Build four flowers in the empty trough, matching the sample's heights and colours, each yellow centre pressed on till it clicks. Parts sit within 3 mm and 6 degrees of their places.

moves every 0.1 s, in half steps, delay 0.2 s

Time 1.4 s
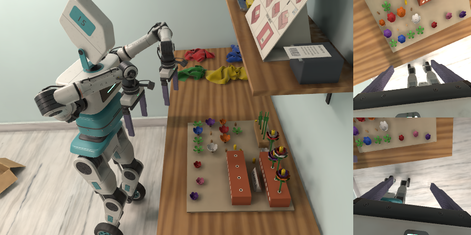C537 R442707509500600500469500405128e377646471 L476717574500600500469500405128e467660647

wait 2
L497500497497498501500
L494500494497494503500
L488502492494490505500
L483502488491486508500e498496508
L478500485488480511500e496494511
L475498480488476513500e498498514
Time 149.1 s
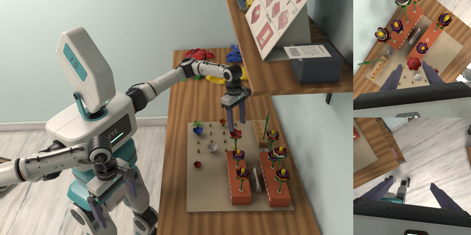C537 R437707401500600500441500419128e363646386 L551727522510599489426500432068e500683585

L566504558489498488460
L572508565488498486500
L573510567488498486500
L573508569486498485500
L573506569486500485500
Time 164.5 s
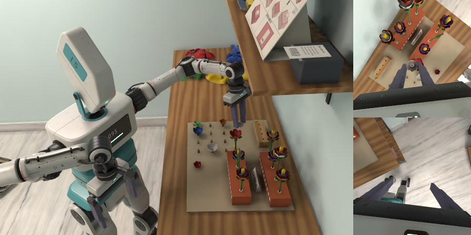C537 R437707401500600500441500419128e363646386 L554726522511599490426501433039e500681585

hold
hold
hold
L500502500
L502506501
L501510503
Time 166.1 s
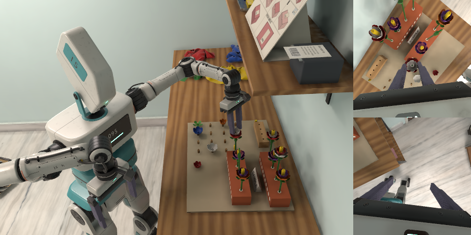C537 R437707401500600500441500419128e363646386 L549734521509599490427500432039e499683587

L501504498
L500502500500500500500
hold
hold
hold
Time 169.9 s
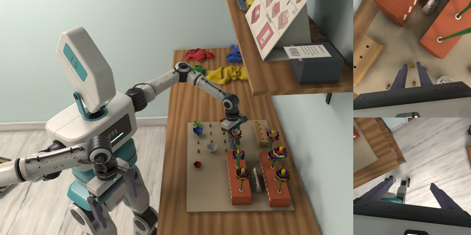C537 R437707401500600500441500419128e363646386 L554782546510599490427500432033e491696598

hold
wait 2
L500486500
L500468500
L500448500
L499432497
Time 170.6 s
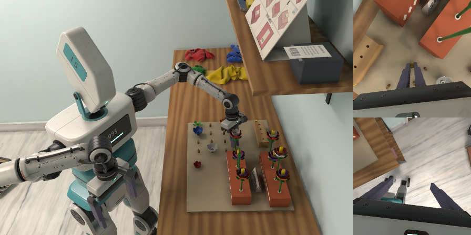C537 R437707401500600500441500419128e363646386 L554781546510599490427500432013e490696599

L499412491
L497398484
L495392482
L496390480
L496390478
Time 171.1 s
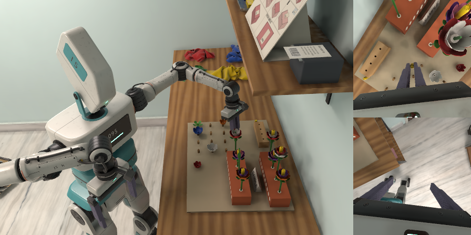C537 R437707401500600500441500419128e363646386 L554760544510599489427500432013e489695600

L496394474
L492408453e528464465
L486424431e530456457
L485450422
L485478426
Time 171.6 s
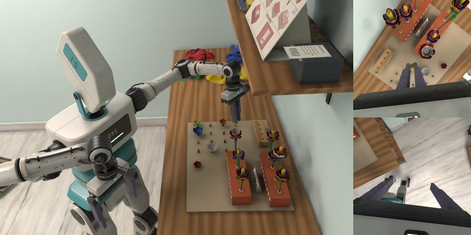C537 R437707401500600500441500419128e363646386 L552732536510599489427500432013e495689594

L491504449
L496518474
L499516491
hold
L500502500
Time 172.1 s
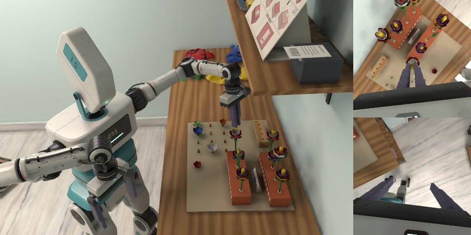C537 R437707401500600500441500419128e363646386 L549726521510599490427501432013e500683585

hold
hold
L502504501
L502508501
L500510500
L500510500
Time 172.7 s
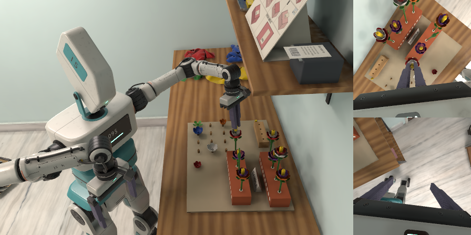C537 R437707401500600500441500419128e363646386 L549728520510599490427500432013e500683585

L499510502
L500510500
L500510500
L501508498
hold
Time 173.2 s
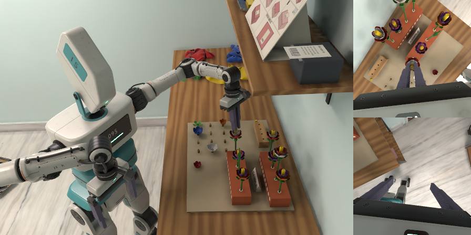C537 R437707401500600500441500419128e363646386 L549730521510599490427500432013e500684586

L500502500
hold
hold
L500504500
L500510500
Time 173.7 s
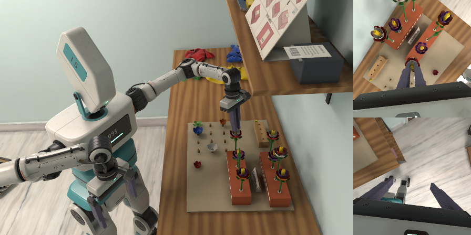C537 R437707401500600500441500419128e363646386 L549732521510599490427500432013e500685586

L500514500
L499518502
L499520502
L501520503
hold
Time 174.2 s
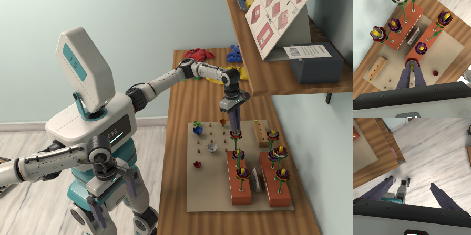C537 R436707401500600500441500419128e363646386 L549732520511599489427500432013e500685586

L501520504503500503500
L501514504
L501506504
L501502503
L499500502
hold
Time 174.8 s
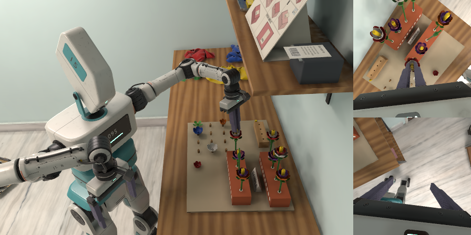C537 R436707401500600500441500419128e363646386 L549732520510599489427500432013e500685586

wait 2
L500498500502500501508
L502496501
L503496499499500497500
L504498495495500494500
L506500494494500494500
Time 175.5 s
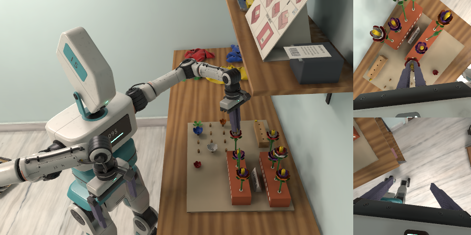C537 R437707401500600500441500419128e363646386 L549732520509599490427500432013e500685586

L506500494494500494508
L506500494495500496500
hold
L501502498498500499500
hold
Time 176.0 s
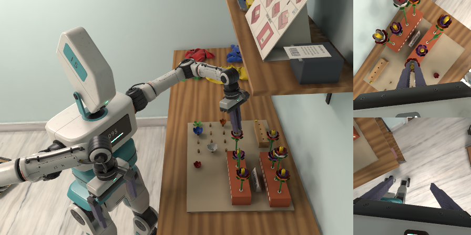C537 R437707401500600500441500419128e363646386 L551732519514598486427501432014e499686587

hold
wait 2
L499500497
hold
L500500500500500500518
L500500500
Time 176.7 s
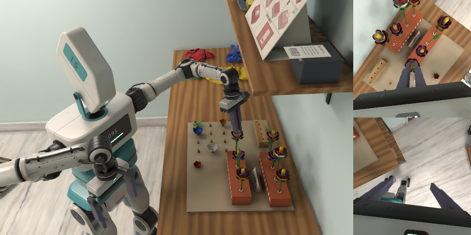C537 R437707401500600500441500419128e363646386 L551732519514598485427500432014e499686588

hold
hold
hold
hold
hold
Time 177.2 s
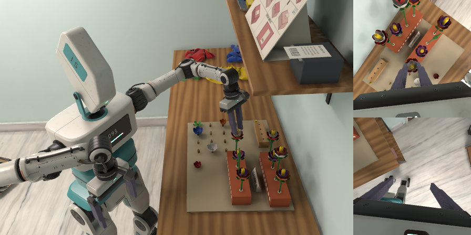C537 R437707401500600500441500419128e363646386 L551732519514598485427500432032e499686588

hold
L500484500
L499468502
L496456507
L491456516
L481478534500504500500
L470510556502506501538
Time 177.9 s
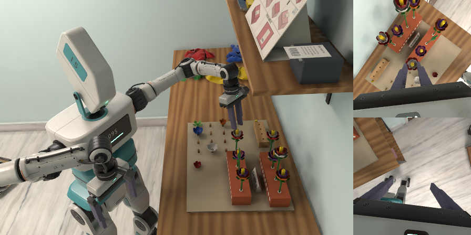C537 R437707401500600500441500419128e363646386 L550726519514598485427500432032e499685587

L463534572502508501500
L456546579501508503500
L456550580501508503500
L455550582503508503500
L455550582503508503500e431548547
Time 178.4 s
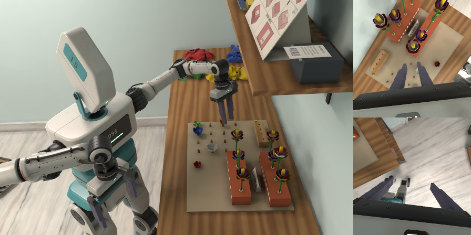C537 R437707401500600500441500419128e363646386 L541731537513598485423500437046e490692599

L455550582503508503500e427552544
L456550580502508501500e426552535
L453550582503508503500
L453550582503508503500e415528530
L455550582502508501500e407510527
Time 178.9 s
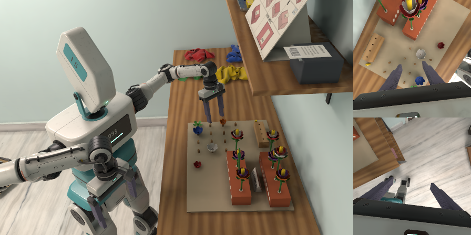C537 R437707401500600500441500419128e363646386 L528744559511598486418501443070e470705612

L455550582502508501500e407500523
L455548582504508501500e416506513
L455548582503508503500e420516506
L456550579501506503500e424516501
L463554570502506501500e434516498
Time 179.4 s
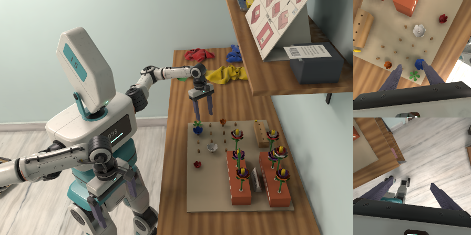C537 R437707401500600500441500419128e363646386 L517757579509599487414501449070e446710618

L470554556502506501500
L483548533
L494536513
L499520504502500501500
hold
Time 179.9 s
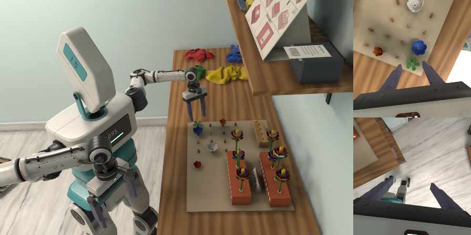C537 R437707401500600500441500419128e363646386 L508772596507599487411500454070e430714618

hold
hold
hold
L500510500
L500520500
L500528500
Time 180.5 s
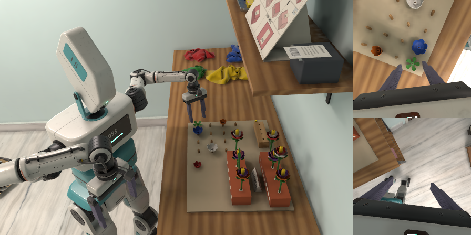C537 R437707401500600500441500419128e363646386 L508773596507599488411500454070e430714618

L500532500e497512497
L500528500e497512497
L500522500e499508497
L500512500
hold
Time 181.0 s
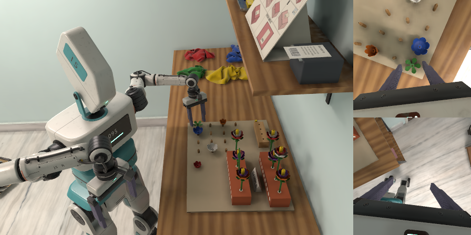C537 R437707401500600500441500419128e363646386 L508781596507599488411500454070e429715617

hold
L498500499500500500484
hold
L500500500
hold
hold
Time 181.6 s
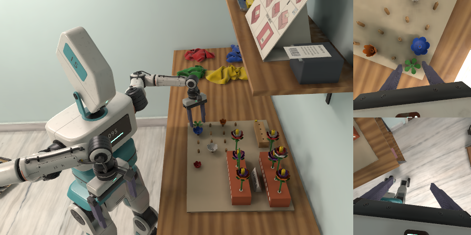C537 R437707401500600500441500419128e363646386 L508782596507599488411500454058e429716617

hold
L500488500
L500470500
L501452498
L503440490e511490504
L510440468500498500500e524494503
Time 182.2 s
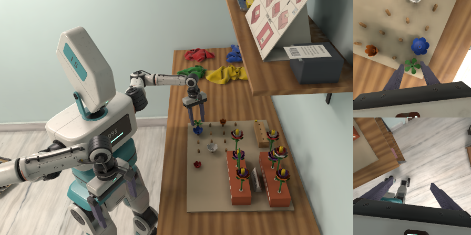C537 R437707401500600500441500419128e363646386 L508779596507599488411500454057e429715617

L521444441500494500500e545490504
L528448423499494502500e561484505
L532450412499494502500e575486501
L533452408500494500500
L533452408500494500500
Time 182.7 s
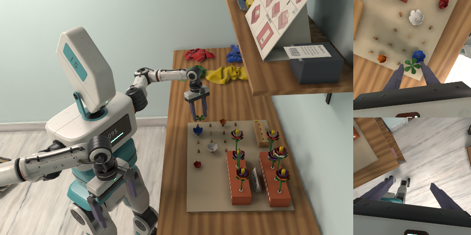C537 R437707401500600500441500419128e363646386 L512763585507599488413500451057e438712619

L531452407498494499500
L531452407498494499500
L533452408500494500500
L533452408500494500500
L534454406498492499500
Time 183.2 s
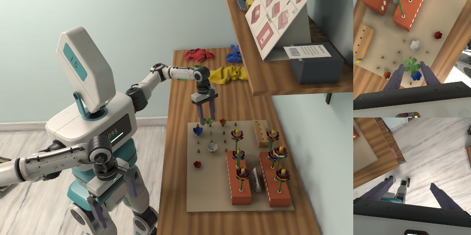C537 R437707401500600500441500419128e363646386 L521750559508599489416501446057e462704615

L534458406498492499500
L532460405498494499500
L534462404498494499500
L534462404498494499500
L534464404500494500500e563458421
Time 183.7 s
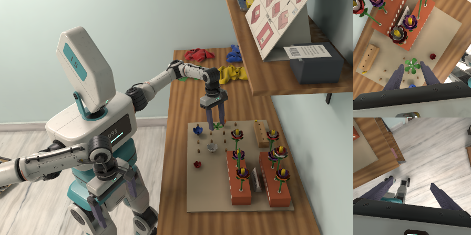C537 R437707401500600500441500419128e363646386 L530738534508599490420500440057e487694602

L535466402500494500500e552454420
L535464402499494497500
L533466401499494497500
L534468404498494499500
L531472415498494499500
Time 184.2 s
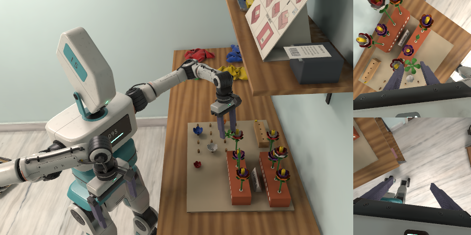C537 R437707401500600500441500419128e363646386 L540728507509599490423500436057e504683579

L524480430499494497500
L516500457
L509518480
L504516493
hold
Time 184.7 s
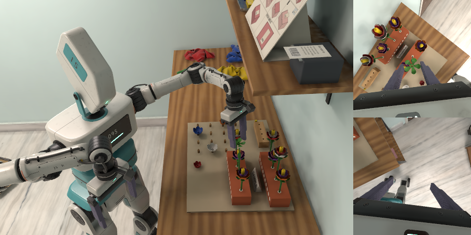C537 R437707401500600500441500419128e363646386 L547722487509599491427500432057e510677559

L500500500
hold
hold
L501504503
L499508502
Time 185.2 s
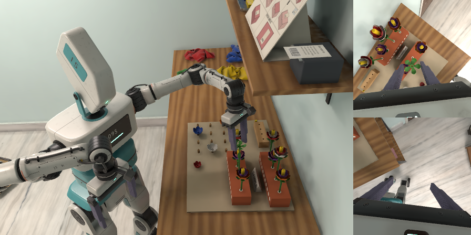C537 R437707401500600500441500419128e363646386 L547724486510599490427500432057e511678558

L499512502
L500512500
L500512500
L500514500
L500498500
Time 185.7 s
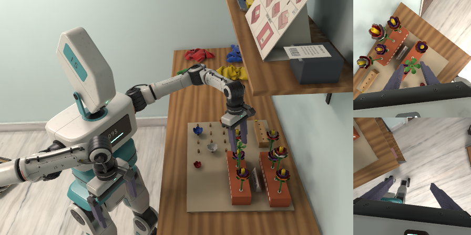C537 R437707401500600500441500419128e363646386 L547726486510599490427500432057e511679559

hold
L500494500
hold
hold
L500500500
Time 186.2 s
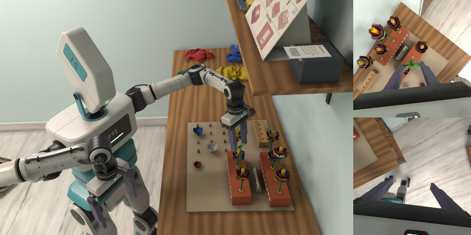C537 R437707401500600500441500419128e363646386 L547726486510599490427500432057e511679559

L498496499
L497484501
L501472498
L506464494
L509464490
L511468487
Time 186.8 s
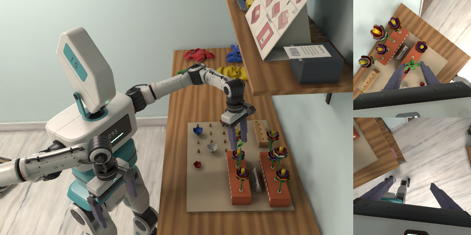C537 R437707401500600500441500419128e363646386 L547723486510599490427500432057e511678558

L510476488
hold
hold
hold
hold
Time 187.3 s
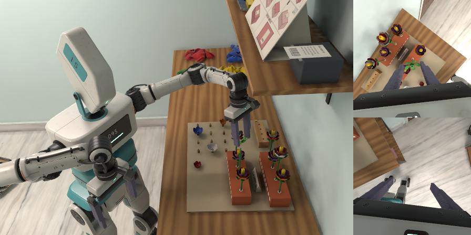C537 R437707401500600500441500419128e363646386 L549716483510599490427500432057e511675553

L499502502503500503500
L499504502508500509500
L499508502513500512500
L497510501517500514500
L497508501517500514500
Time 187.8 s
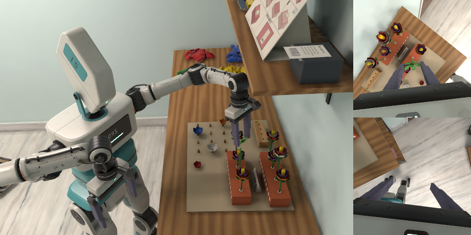C537 R437707401500600500441500419128e363646386 L549716484507599493427500432057e511674551

L497508503516500516500
L499508504518500516500e493488443
L501508504519500514500e489484440
L499506502517500514500e489492436
L497508503516500516500e482490431
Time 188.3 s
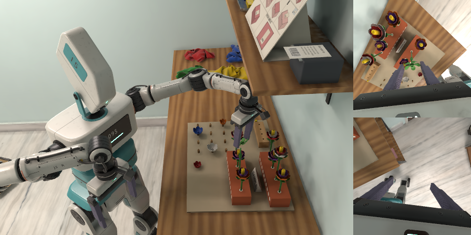C537 R437707401500600500441500419128e363646386 L549719485492599508427500432057e511673537

L497508503513500512500e481484442
L499502502508500507500e482486457
L499506504506500506500e483492459
L496508505508500507500e481494452
L500502500e481496448
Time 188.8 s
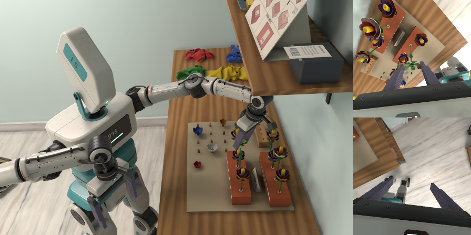C537 R437707401500600500441500419128e363646386 L548720485481596520427500432057e506669521

L503496497e486498464
L503496499503500499500
hold
L501502503500500500500
hold
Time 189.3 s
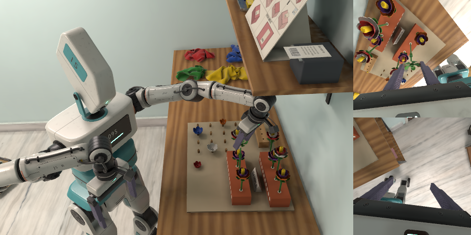C537 R437707401500600500441500419128e363646386 L548721486478594525427500432057e502669511

hold
L499500502502506501500
L501502504502512501500
L501502504501520503500
L501500509503526503500e501498509
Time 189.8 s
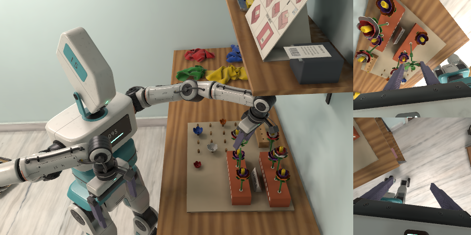C537 R437707401500600500441500419128e363646386 L548721486478594525426500432057e502669511

L501502509504530501500e506492514
L501504509504532501500e505488516
L501502509503534503500e503492516
L503502509503534503500e503494516
L503502509506532502500e505496512
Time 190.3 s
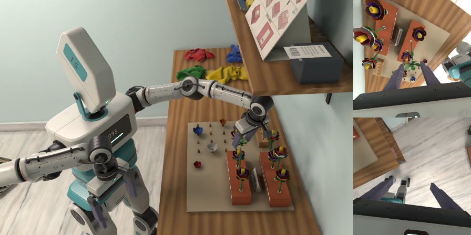C537 R437707401500600500441500419128e363646386 L549721488483593533411501454057e503667514

L503502509508532502500
L501502509510532503500
L502500507511532504500
L504500508511532504500
L503502509511532504500
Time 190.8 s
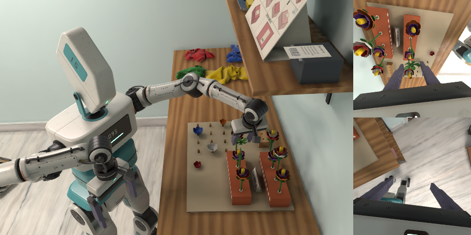C537 R437707401500600500441500419128e363646386 L549722491492590542401500483057e503666517

L503502511511530504500
L503502509511530504500
L504502508510530503500
L504500508510528503500e496486507
L503500505507522504500
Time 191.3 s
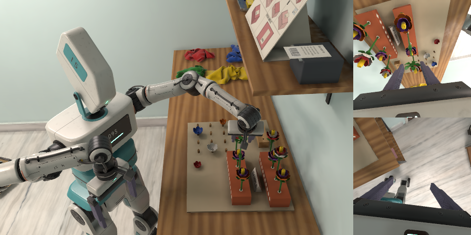C537 R437707401500600500441500419128e363646386 L550722493504585553401496513057e503664518

L501500503505514504500
L501500503502506501500
hold
hold
hold
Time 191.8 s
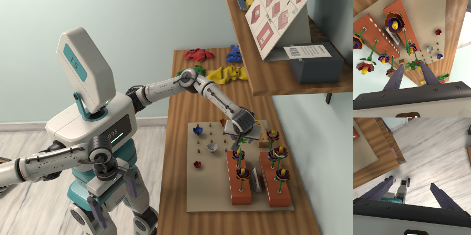C537 R437707401500600500441500419128e363646386 L551722494511582556405493530057e502662519

L497502491
L494504479
L493504468
L492504464
L492508472
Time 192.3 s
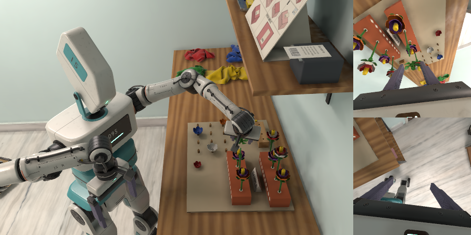C537 R437707401500600500441500419128e363646386 L550723492511582556405493530057e502662517

L494510486
L497506495
L501502498
hold
hold
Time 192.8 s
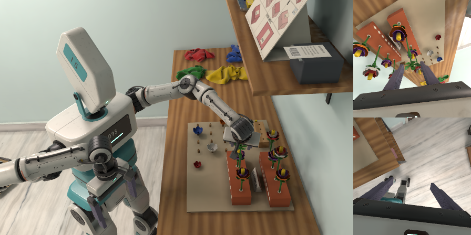C537 R437707401500600500441500419128e363646386 L549725486511582556405493530057e501665512

hold
L499504502
L501508503
L501508503
L499510502
L499510502
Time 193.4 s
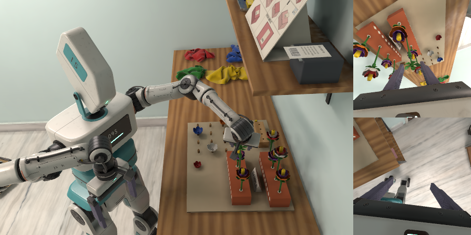C537 R437707401500600500441500419128e363646386 L549726487511582556405493530057e501665512

L499510502
L500510500
L500510500
Le497496497
hold
